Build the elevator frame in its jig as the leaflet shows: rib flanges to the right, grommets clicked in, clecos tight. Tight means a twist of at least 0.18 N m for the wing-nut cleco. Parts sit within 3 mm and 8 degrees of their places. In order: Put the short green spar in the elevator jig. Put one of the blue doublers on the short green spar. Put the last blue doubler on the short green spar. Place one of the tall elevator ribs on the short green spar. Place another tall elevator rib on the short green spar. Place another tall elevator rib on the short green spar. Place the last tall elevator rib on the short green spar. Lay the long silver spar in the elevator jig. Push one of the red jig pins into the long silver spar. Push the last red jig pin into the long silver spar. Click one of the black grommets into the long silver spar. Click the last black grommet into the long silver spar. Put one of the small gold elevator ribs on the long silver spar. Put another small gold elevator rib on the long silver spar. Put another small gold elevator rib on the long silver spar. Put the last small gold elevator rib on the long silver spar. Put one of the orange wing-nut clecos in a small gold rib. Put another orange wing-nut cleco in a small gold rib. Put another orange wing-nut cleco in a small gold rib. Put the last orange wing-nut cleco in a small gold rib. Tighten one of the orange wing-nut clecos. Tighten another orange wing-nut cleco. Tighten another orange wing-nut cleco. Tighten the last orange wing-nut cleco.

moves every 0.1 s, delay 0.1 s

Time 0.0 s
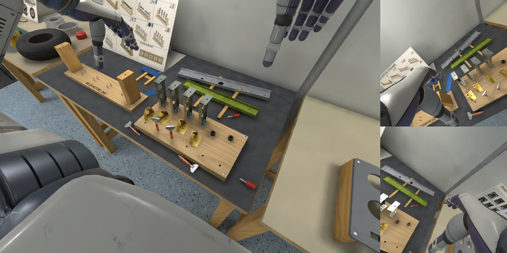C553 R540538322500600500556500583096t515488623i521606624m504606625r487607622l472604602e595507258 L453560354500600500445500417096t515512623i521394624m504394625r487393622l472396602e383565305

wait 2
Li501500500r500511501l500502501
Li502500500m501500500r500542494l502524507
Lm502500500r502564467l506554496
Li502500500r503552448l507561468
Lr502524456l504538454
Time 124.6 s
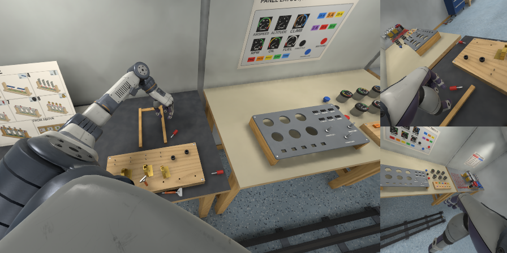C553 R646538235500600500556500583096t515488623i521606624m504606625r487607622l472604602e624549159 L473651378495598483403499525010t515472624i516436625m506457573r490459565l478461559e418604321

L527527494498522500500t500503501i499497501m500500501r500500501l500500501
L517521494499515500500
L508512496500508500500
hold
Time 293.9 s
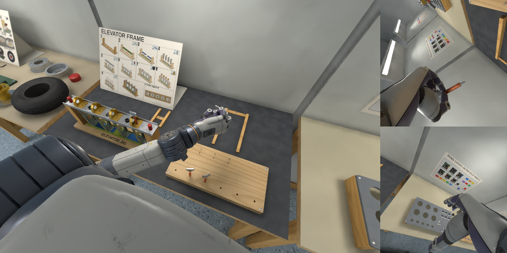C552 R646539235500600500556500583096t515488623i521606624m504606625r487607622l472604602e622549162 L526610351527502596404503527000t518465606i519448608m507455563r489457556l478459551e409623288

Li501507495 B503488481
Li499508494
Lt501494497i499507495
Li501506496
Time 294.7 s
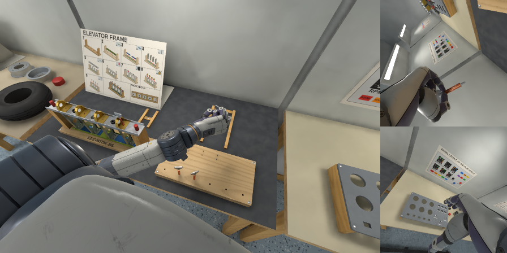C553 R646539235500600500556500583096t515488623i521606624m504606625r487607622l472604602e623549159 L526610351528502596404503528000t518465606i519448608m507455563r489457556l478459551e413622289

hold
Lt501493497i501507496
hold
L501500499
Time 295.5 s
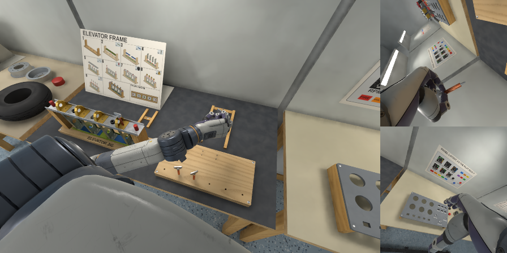C553 R646539235500600500556500583096t515488623i521606624m504606625r487607622l472604602e623549159 L529613347534508594406497534000t518465606i519448608m507455563r489457556l478459551e411619294

L513520473491516516500
L515521472491516518500
L515521472491517519500
L515521472490517518500
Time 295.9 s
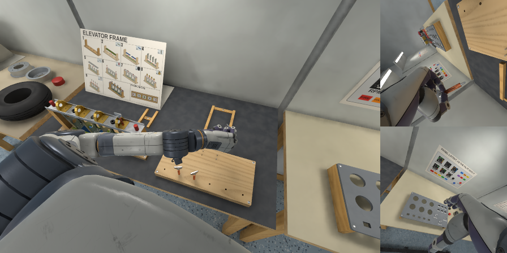C553 R646538235500600500556500583096t515488623i521606624m504606625r487607622l472604602e624549159 L535622335549529582419481555000t518465606i519448608m507455563r489457556l478459551e411607312

L516522472490517518500
L516522472490517518500
L517521472490517518500
L518520472490517518500
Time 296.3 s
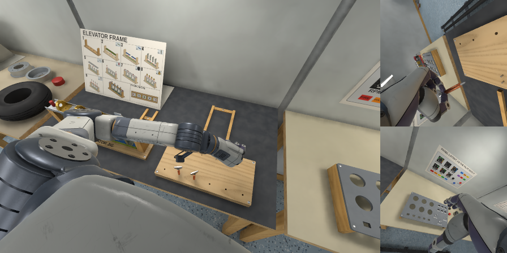C553 R646538235500600500556500583096t515488623i521606624m504606625r487607622l472604602e624549159 L542632323556553564441472576000t518465606i519448608m507455563r489457556l478459551e421601326

L518520471490517518500
L518521471490516518500e547503513
L518521472490516518500e549505509
L518521472490517518500e551504505
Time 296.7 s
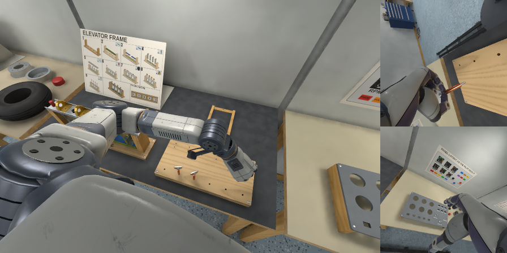C553 R646538235500600500556500583096t515488623i521606624m504606625r487607622l472604602e624549159 L549642310552575541469471591000t518465606i519448608m507455563r489457556l478459551e439600334

L518521472491517518500
L518522472491516518500
L518523472491516518500
L518523472491516518500
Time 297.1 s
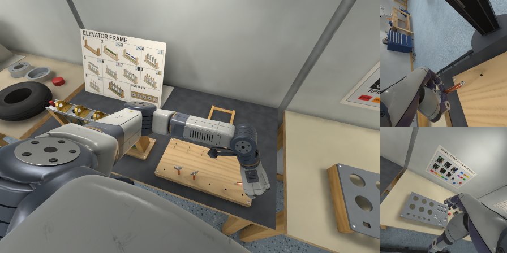C553 R646539235500600500556500583096t515488623i521606624m504606625r487607622l472604602e624549159 L556653297537591519499480598000t518465606i519448608m507455563r489457556l478459551e461602335

L516524473492516518500
L515525474493517518500
L509526477495516517500
L503527481497514515500
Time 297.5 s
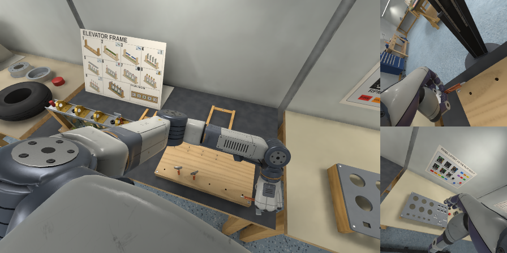C553 R646539235500600500556500583096t515488623i521606624m504606625r487607622l472604602e624549159 L562663285514599501527495596000t518465606i519448608m507455563r489457556l478459551e485604327

L498526488499511511500
L495522495501506506500
L496517499502503502500
L498513501
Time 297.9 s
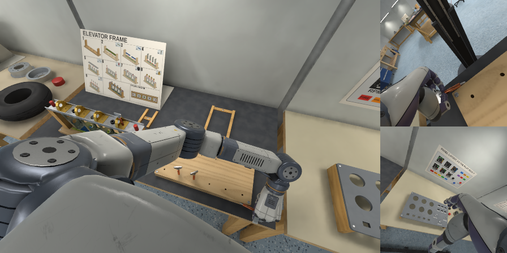C553 R646539235500600500556500583096t515488623i521606624m504606625r487607622l472604602e623549159 L561674281500600499540501592000t518465606i519448608m507455563r489457556l478459551e498606318

L500511500500500500500
L500510500t501494497i501506496
L500506500t500498499i500502499
Lt500501500i500499500
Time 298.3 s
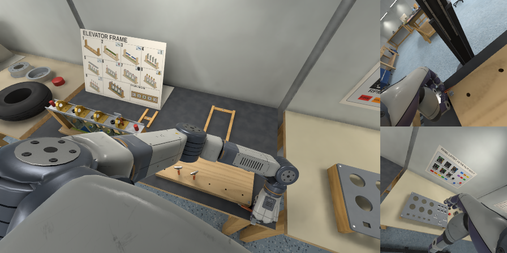C553 R646539235500600500556500583096t515488623i521606624m504606625r487607622l472604602e623549159 L561678281500600500541500591000t518465606i519448608m507455563r489457556l478459551e499608316

Lt500503500i500497500
Lt500506501i499495500
Lt499510500i498487499m500501505r500500503l500501503
Lt500507500m500502507r500502506
